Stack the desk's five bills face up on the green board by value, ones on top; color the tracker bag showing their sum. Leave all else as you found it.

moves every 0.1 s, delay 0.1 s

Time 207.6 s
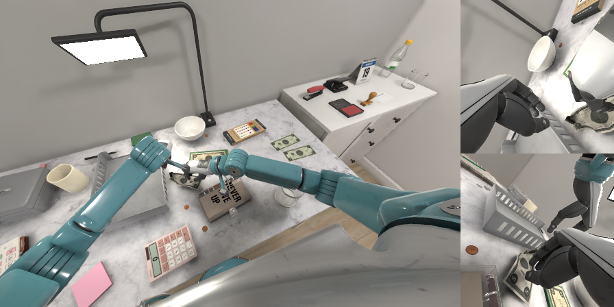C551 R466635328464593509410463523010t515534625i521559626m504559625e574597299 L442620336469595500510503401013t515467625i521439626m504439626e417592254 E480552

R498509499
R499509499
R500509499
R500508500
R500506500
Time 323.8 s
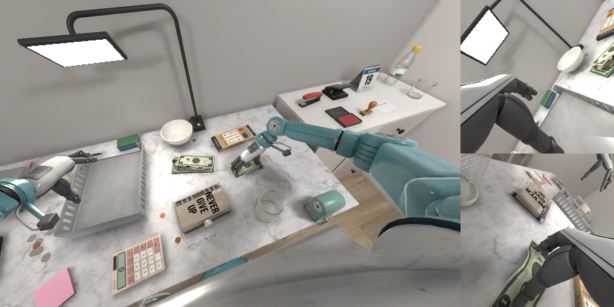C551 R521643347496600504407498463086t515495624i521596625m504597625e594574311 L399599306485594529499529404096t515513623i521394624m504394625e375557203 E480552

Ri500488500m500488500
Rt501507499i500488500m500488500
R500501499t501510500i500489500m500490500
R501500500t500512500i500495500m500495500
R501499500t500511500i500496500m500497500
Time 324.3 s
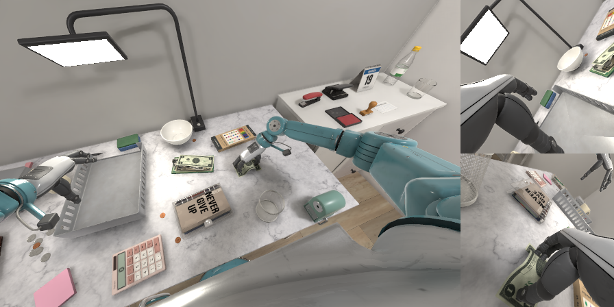C551 R521643347497600504407499463059t515506625i521579625m504579625e594574311 L399599306485595529499529404096t515513623i521394624m504394625e375557203 E480552

R500498500t501500500m500499500
R500498500t501499500i500496500m500497500
R500497500t500499500i500496500m500496500
Rt500502500m500497500
R500498500i500497500m500498500
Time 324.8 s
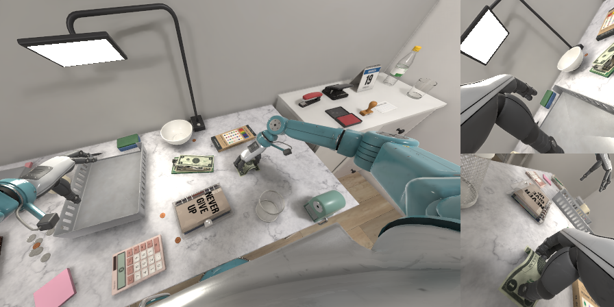C551 R521642346497600504407499463050t515510625i521575625m504575625e594573311 L399599306485594529499529404096t515513623i521394624m504394625e375557203 E480552

R500497500t500503500m500498500
R500497500i500498500m500498500
R500498500t500503500i500498500m500498500
R500499500i500497500m500498500
R500499500m500498500
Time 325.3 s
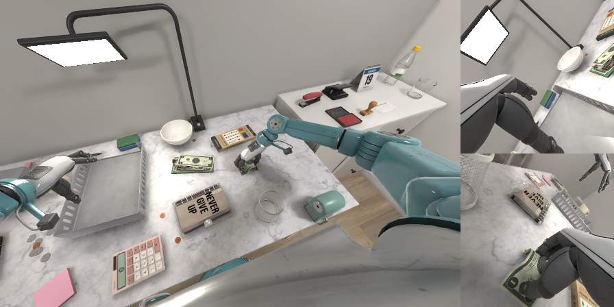C551 R521641346497600504407499463043t515514625i521572625m504572625e595573311 L399599306485594529499529404096t515513623i521394624m504394625e375557203 E480552

R500499500m500498500
R500498500t500502500i500499500m500498500
R500497500i500499500m500498500
R500489500501500500500
R500479500503500501500i500498500m500498500
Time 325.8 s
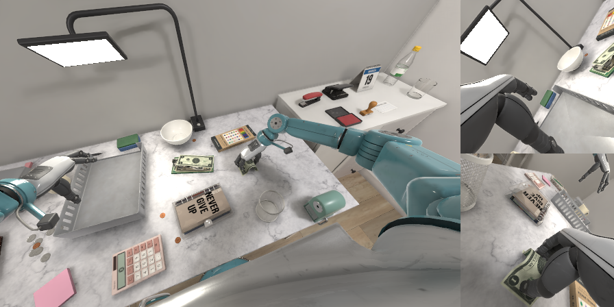C551 R521640346497600504407499463039t515516625i521569625m504569625e595572311 L399599306485595529499529404096t515513623i521394624m504394625e375557203 E480552

R501469499509500503500t500501500
R501463497516500506500
R501466497517500506500t500502500i500499500m500499500e527480489
R501476497513500505500m500499500
R500487499507500503500i500499500
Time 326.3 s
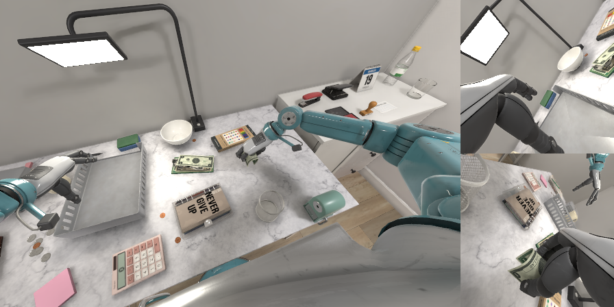C551 R521623347490596526407500463035t515517625i521567625m504567625e605565308 L399599306485594529499529404096t515513623i521394624m504394625e375557203 E480552

Rt500502500i500498500m500499500
Rm500499500
Rm500498500
Rt500501500i501499500
R498501500t500501500
R490500501500501501500t500502500i500499500m500499500
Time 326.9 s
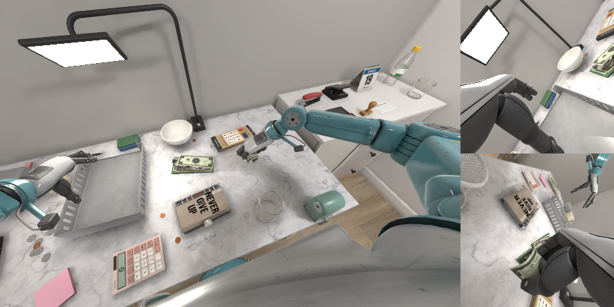C551 R521621346488595530407499463031t516519625i521565625m504565625e608563307 L399599306485595529499529404096t515513623i521394624m504394625e375557203 E480552

R479499501499503503500i500499500m500499500
R466499502498505504500i500498500
R455499503498506505500t500502500m500498500
R449498504498506505500
R448498504498506505500i500499500
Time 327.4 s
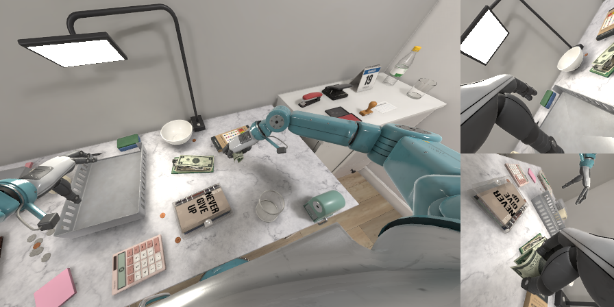C551 R505621347484595528405493470027t516521625i521563625m504563625e600568311 L399599306484595529499529404096t515513623i521394624m504394625e375557203 E480552

R449498503498506506500t499502500i500498500m500499500
R449498503498507506500m500499500
R448498503498507506500m500498500e461509509
R448498503498507506500t500502499i500499499
R449502504496506504500i500498500m500498500
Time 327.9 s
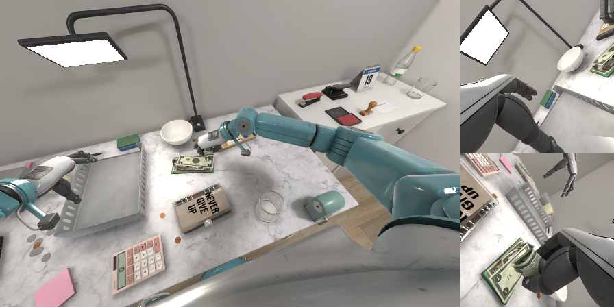C551 R477620349478594526403482482023t515523625i521561625m504561625e579575317 L399599306484594529499529404096t515513623i521394624m504394625e375557203 E480552

R453507504493506502500
R469519504488504496500
R486529504484501492500
R496527502487499493500
R499521500493499496500t500500501i500501500
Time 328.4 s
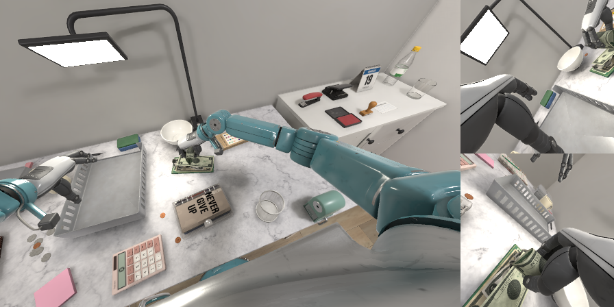C551 R460629350484598508401485492020t515525624i521559626m504560625e556577318 L399599306484595529499529404096t515513623i521394624m504394625e375557203 E480552

R501513500t500491502i500511502m500511502
R500506500t500475502i500531503m500527504
R500502501t500469499i500541499m500538501
R500501500t500472497i500533496m500529499
R501502500t500484497m500522497
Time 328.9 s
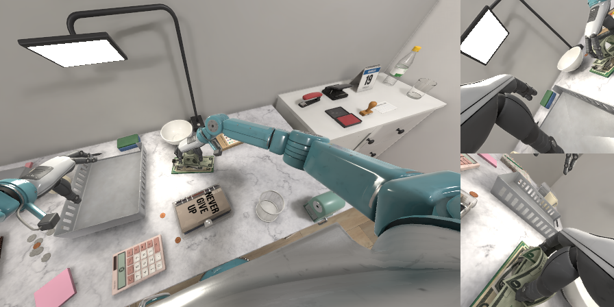C551 R460634350486599504401487492079t515499625i521595627m504591628e551578317 L399599306485594529499529404096t515513623i521394624m504394625e375557203 E480552

R501502500m500511498
R500502500
R500502500
R500503500
hold
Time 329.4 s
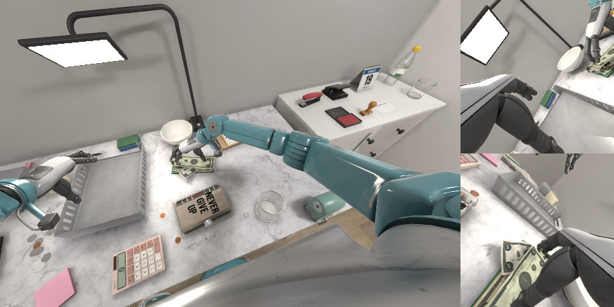C551 R460635350486599504401487492096t515488623i521605624m504606626e551579317 L399599306485595529499529404096t515513623i521394624m504394625e375557203 E480552

R500502500
R500502500
R500502500
R500502500
hold
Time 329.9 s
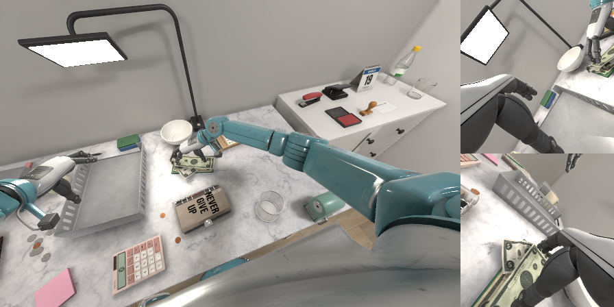C551 R460636350486599504401487492096t515488623i521605624m504606626e551579316 L399599306485594529499529404096t515513623i521394624m504394625e375557203 E480552

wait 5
R500499500
hold
hold
hold
R500499500
R500498500
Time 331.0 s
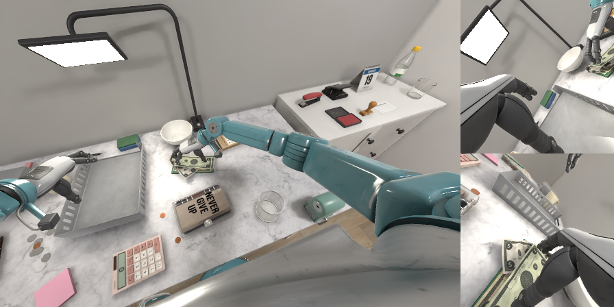C551 R460636350486599504401487492096t515488623i521605624m504606626e551579316 L399599306485594529499529404096t515513623i521394624m504394625e375557203 E480552

R500496500
R500495500
R500494500
R500493500
R500488500
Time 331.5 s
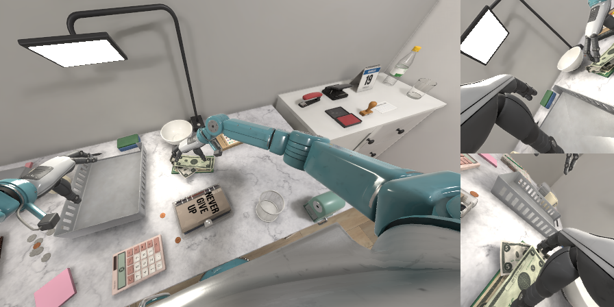C551 R460634350486599504401487492096t515488623i521605624m504606626e551578317 L399599306485594529499529404096t515513623i521394624m504394625e375557203 E480552

R502482500
R509478500
R516477499
R517481498e523492506
R515487498e518493504
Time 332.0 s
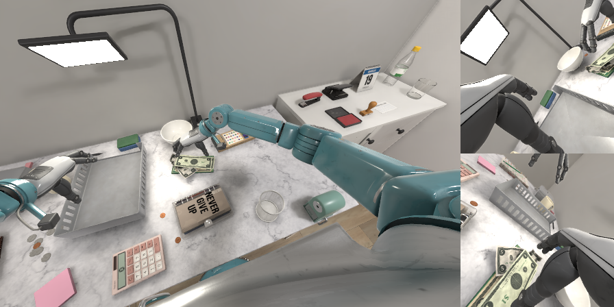C551 R465623350486599505401487492096t515488623i521605624m504606626e557575319 L399599306485594529499529404096t515513623i521394624m504394625e375557203 E480552

R508493499
hold
R500500500
hold
R502501500 L502501501t500493502i500503501m500502500
R510503501500500499500 L508503503500501499500t500487501i500508501m500508500
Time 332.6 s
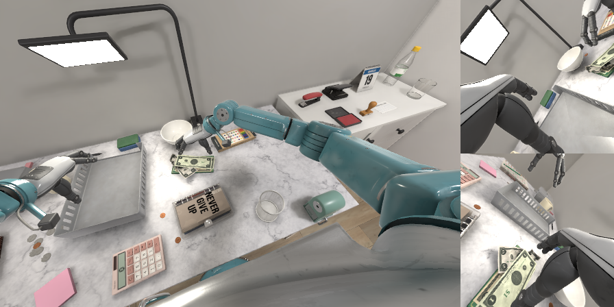C551 R468621349486599504401487492096t515488623i521605624m504606626e562573320 L399599306485595529499529404096t515513623i521394624m504394625e375557203 E480552

R519505502500500498500 L516507507500503498500t500485501i500511501m500512500
R528508503500500496500 L521509509499504497500t500489500i500512500m500512500
R534510504500501495500 L524511510499505497500t499489500i500511500m500512500
R537510505500501495500 L525511511499505497500t499488500i500511500m500512500
R538510505500500495500 L525511511499504496500t500488500i500512500m500512500
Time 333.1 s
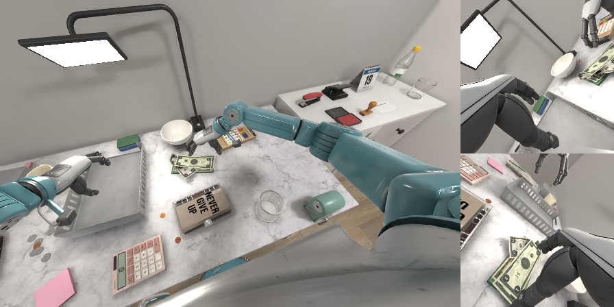C551 R479624351491600505401492493096t515488623i521605624m504606626e570574320 L407603310490595529495528404071t515495625i521410625m504409625e377564208 E480552

R538510505500500494500 L525511511499504496500t500489500i500511500m500512500
R536510504500500495500 L525512511500505496500t500491500i500512500m500512500
R529513504500500496500 L525512510500505497500t500491500i500512500m500512500
R521516502500500497500 L525512510499505497500t500491500i500513500m500513500
R512517501 L524512510499505497500t500490500i500513500m500513500
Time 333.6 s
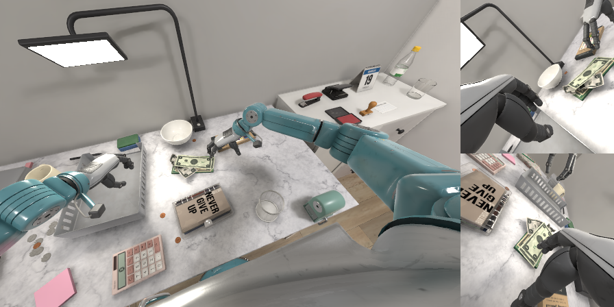C551 R499631353500600505400501493096t515488623i521605624m504606626e582574317 L422610316499596528488528405032t515477625i521430626m504430626e382575218 E480552

R506518501e501503499 L522514509499506498500t500490500i500506500m500506500
R502517500 L519512507499506499500t500495500i500505500m500505500
R501514500 L515511505499505499500t500496500
R500511500 L512509504499504499500t500499499i500503499m500502499
R500509500 L512510504499504499500t500498500i500501500
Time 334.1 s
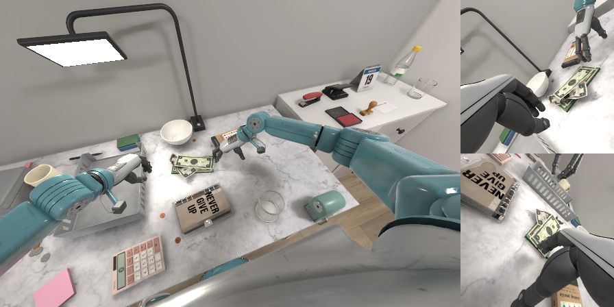C551 R502638353501600505400502493096t515488623i521605624m504606626e582575316 L432615320504597526480526406013t515468625i521440626m504440626e386579223 E480552

R500509500 L511510504499504500500t500499500
R500508500 L511510504499504500500i500499500
R499505500 L511510503499505500500
L512511503499505500500
L511511503499505500500
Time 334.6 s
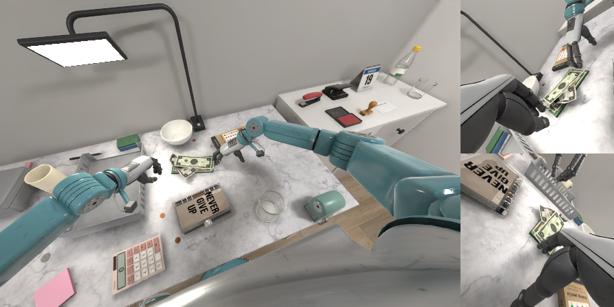C551 R502642353501600505400501493096t515488623i521605624m504606626e581577315 L438621322507597523473524407010t515466625i521441625m504441625e388582227 E480552

L511512503499505500500
L511511503499505501500
L511511503499505501500
L510511504499505500500
L509513503499504500500e504500509
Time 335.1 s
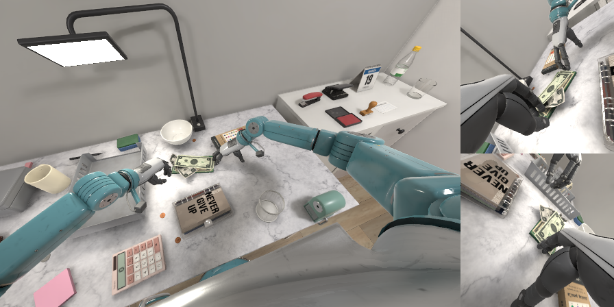C551 R502642353501600505400502493096t515488623i521605624m504606626e581577315 L444627324508597521464522409010t515466625i521441625m504441625e391584231 E480552

L507512502499503500500
L505510502499503500500
L502510501
L501511501500502500500
L501511501
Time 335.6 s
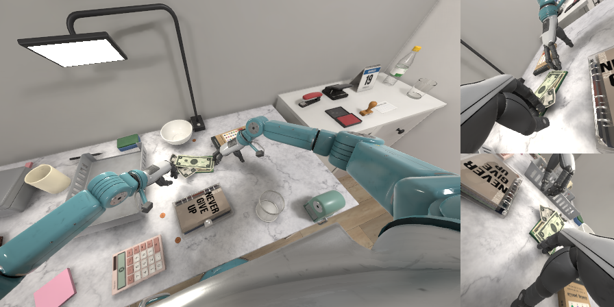C551 R502643353501600505400502493096t515488623i521605624m504606626e581577315 L447633325509598519459521411010t515466625i521441625m504441625e393584235 E480552

L501510501500501500500
L501510501500502500500
L500510501
L500510501500501500500
L500510501500501500500
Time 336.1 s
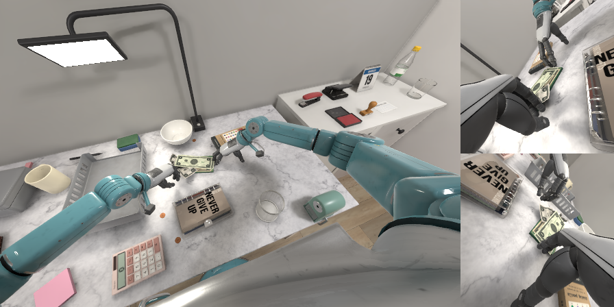C551 R502643353501600505400502493096t515488623i521605624m504606626e581577315 L448638325510598518456521413010t515466625i521441625m504441625e394585235 E480552

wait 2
L500500500
hold
L501500500
L504500502500499500500
L507500504500497500500
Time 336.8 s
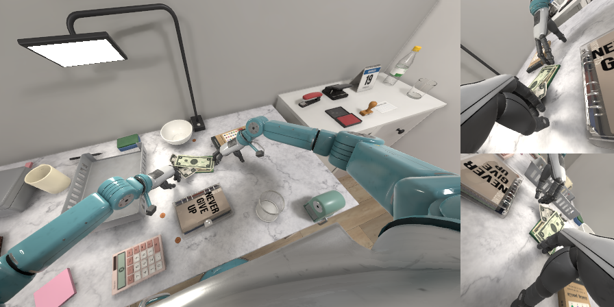C551 R502643353501600505400502493096t515488623i521605624m504606626e581577315 L448641326510598518455521413010t515466625i521441625m504441625e395586236 E480552

L508500506500496500500
L508499506500495500500
L508500505500495500500
L508500505500495500500
L508500505500495501500
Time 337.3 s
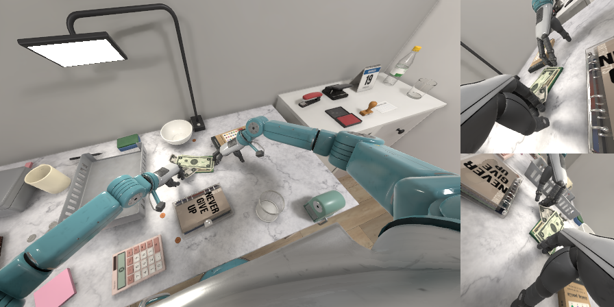C551 R502643353501600505400502493096t515488623i521605624m504606626e581577315 L452641329508598519462521410010t515466625i521441625m504441625e401591237 E480552

L509500506500495501500
L509500505500495500500
L509500505500494500500
L509500505500494500500
L508500505501494500500
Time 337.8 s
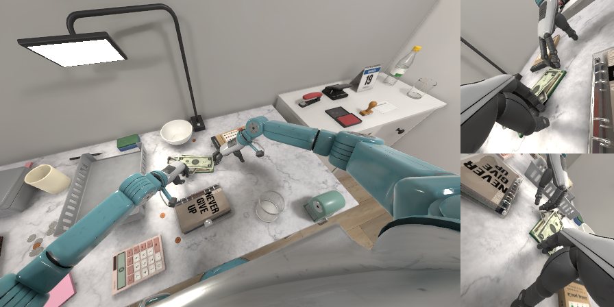C551 R502643353501600505400502493096t515488623i521605624m504606626e581577315 L457641332506598519471520406010t515466625i521441625m504441625e407595239 E480552

hold
L501500501500499500500
L500500500
hold
hold
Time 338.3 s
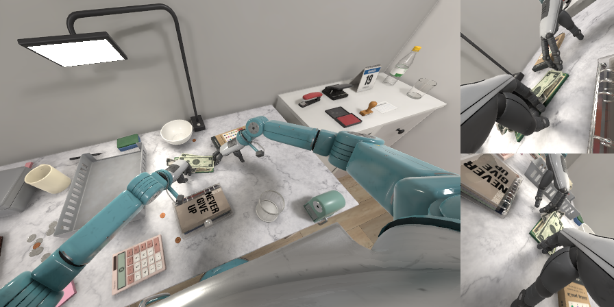C551 R502643353501600505400502493096t515488623i521605624m504606626e581577315 L458641333505598520475521405010t515466625i521441625m504441625e409596239 E480552

hold
L494496494500501500500
L486492488500502500500
L476490490499503500500
L468491496497504501500
L463491502497505501500
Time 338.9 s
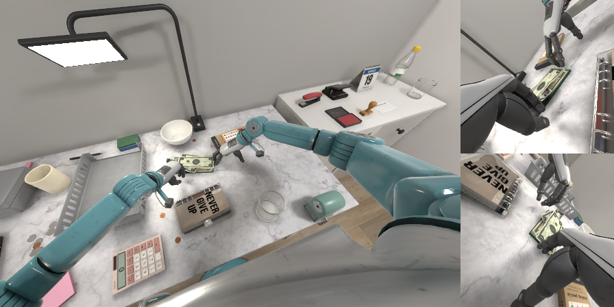C551 R502643353501600505400501493096t515488623i521605624m504606626e581577315 L451638329506598519472520406010t515466625i521441625m504441625e403594236 E480552

L463493504497506501500
L467495507497506501500
L471498510496505501500
L477500513497505501500
L482502515498505501500
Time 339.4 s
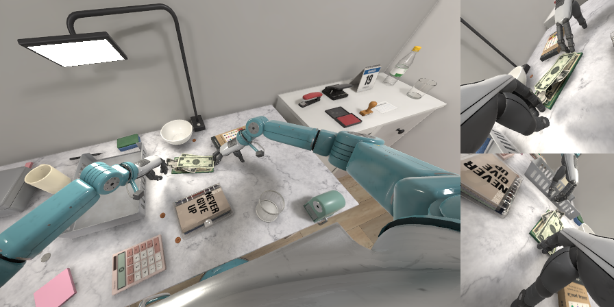C551 R502643353501600505400502493096t515488623i521605624m504606626e581577315 L434635332505599512463513408010t515466625i521441625m504441625e393582238 E480552

L485503517498504501500
L487504517498504501500
L489504516498504501500
L491504514498504501500
L494502509
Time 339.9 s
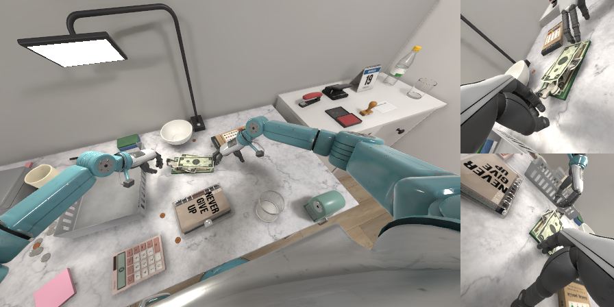C551 R502643353501600505400502493096t515488623i521605624m504606626e581577315 L426637340504600508455509411010t515466625i521441625m504441625e394578247 E480552

hold
L500500500
hold
hold
hold
R499500500 L503503502
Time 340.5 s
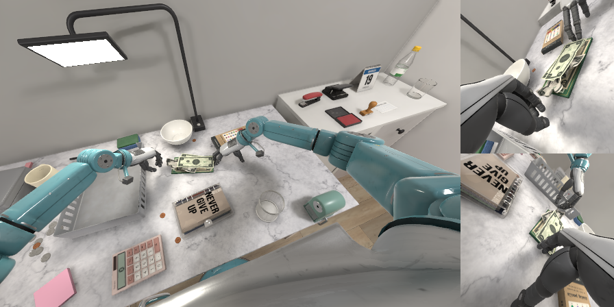C551 R502643353501600505400502493096t515488623i521605624m504606626e581577315 L425637342504600508454509412010t515466625i521441625m504441625e396578249 E480552

R498500500 L506505504
L508506504
L508504503
L508502501501499500500
L508500500
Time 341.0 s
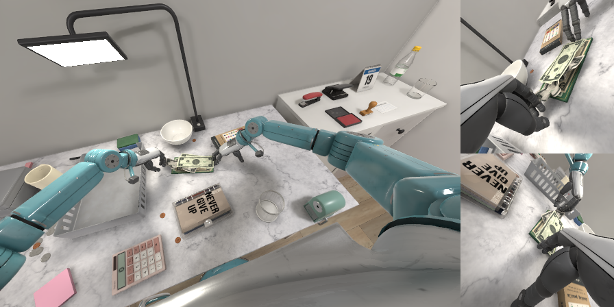C551 R501643353501600505400502493096t515488623i521605624m504606626e580577315 L429640343504600508454509412010t515466625i521441625m504441625e398579251 E480552

L508500500
L509500500501499499500
L509500500e500499500
L508500500
L507500500
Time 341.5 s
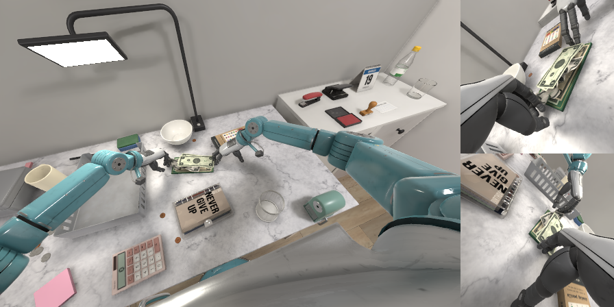C551 R501643353501600505400502493096t515488623i521605624m504606626e580577315 L433640344505599509456511411010t515466625i521441625m504441625e399580251 E480552

L508501499501499500500
L508500500
L508500500
L509500500
L508500499501499499500
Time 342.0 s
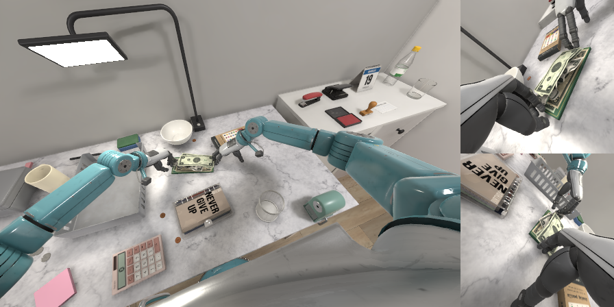C551 R501643353501600505400502493096t515488623i521605624m504606626e580577315 L437640344505599510456511411010t515466625i521441625m504441625e400581251 E480552

L505500500
hold
hold
hold
L498500499
L496500499
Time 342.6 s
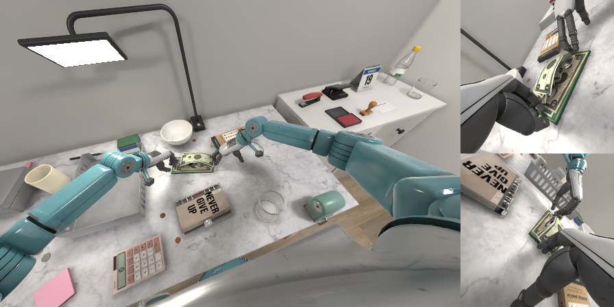C551 R501643353501600505400502493096t515488623i521605624m504606626e580577315 L439640344505599511457513410010t515466625i521441625m504441625e400582251 E480552

L495500499
L495499500
L495499500
L495500500
L495500499
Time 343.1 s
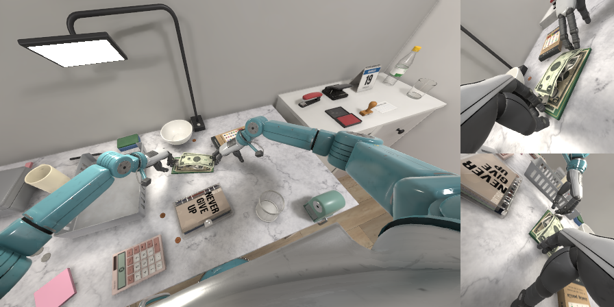C551 R501643353501600505400502493096t515488623i521605624m504606626e580577315 L437640343505599511457513410010t515466625i521441625m504441625e399581250 E480552

L495499499
L495497497
L494495495500499500500
L493491491500497500500
L492487488501496500500
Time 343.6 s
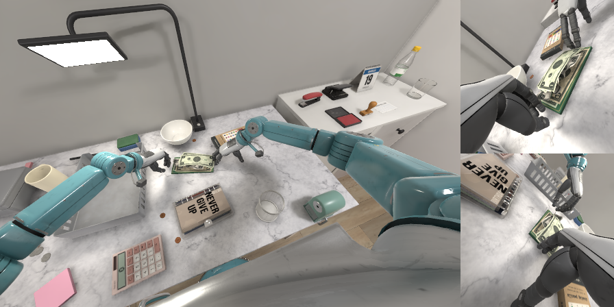C551 R501643353501600505400502493096t515488623i521605624m504606626e580577315 L433637341505599512459513410010t515466625i521441625m504441625e396580247 E480552

L493486487501496500500
L494489489501497500500
L496494494500498499500
hold
hold
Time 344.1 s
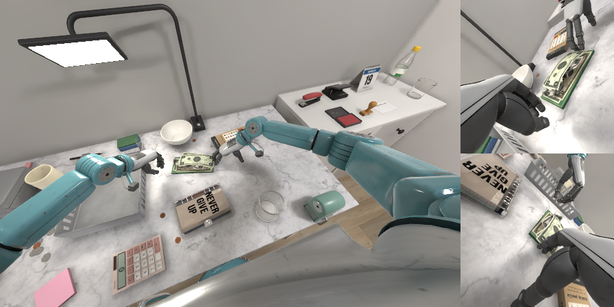C551 R501643353501600505400502493096t515488623i521605624m504606626e580577315 L431633337505599513464514408010t515466625i521441625m504441625e392579242 E480552

hold
L503498503499497500500t500505500i500494500m500494501
L505497507499494499500t500511500i500489500m500489501
L506497509499492498500t500516500i500484500m500484500
L506498508498492499500t500518500i500483500m500483500
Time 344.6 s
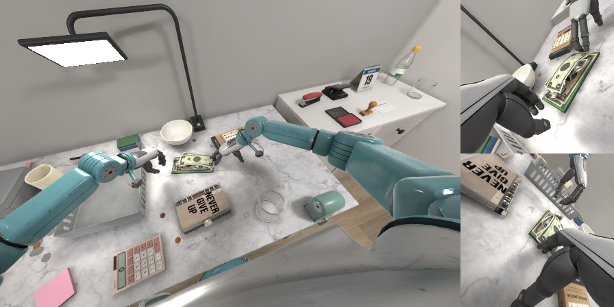C551 R501643353501600505400502493096t515488623i521605624m504606626e580577315 L432632338506599512469513406025t515473625i521433625m504433626e393580243 E480552

L506497508498492499500t500518500i500482500m500482500
L506496509499493499500t500518500i500482500m500482500
L506497508499493498500t500518500i500482500m500482500
L506497508498493498500t500518499i500483500m500482500
L506498508498492499500t500514498i500488499m500486500
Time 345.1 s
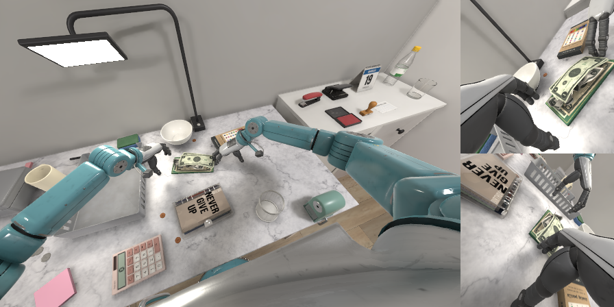C551 R501643353501600505400502493096t515488623i521605624m504606626e580577315 L435630343507599510483511402082t515501625i521404626m504405626e398582247 E480552

L507497509498492499500i500493499
L507497508499493498500
L507497508499493498500
L506498507498494499500
L507498507498494499500
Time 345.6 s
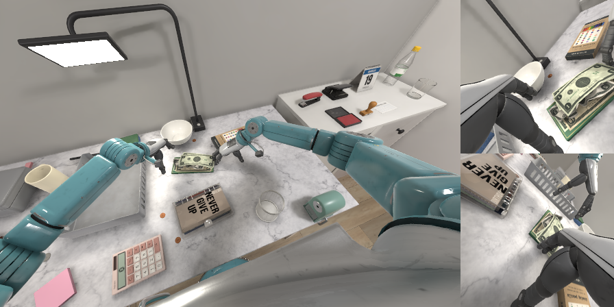C551 R501643353501600505400502493096t515488623i521605624m504606626e580577315 L439629347509599507498508400096t515512623i521395624m504394626e404583253 E480552

L508499506499495499500
L508499506499496499500
L508500505499497500500
L508500504499497500500
L508500503
